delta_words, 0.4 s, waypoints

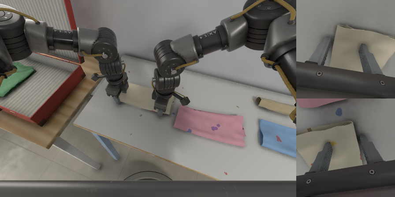R 63 552 333, 1 100 5, -33 5 -94, 56. L -128 552 398, 2 100 4, 32 -5 95, 56. Base. Head 0 55. Camera 566, 0 82 57, 100 0 0

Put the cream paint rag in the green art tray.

R right 1 down 1 away 4 tipaway 1 close 10 L right 1 down 1 away 4 cw 1 close 9 B500500500
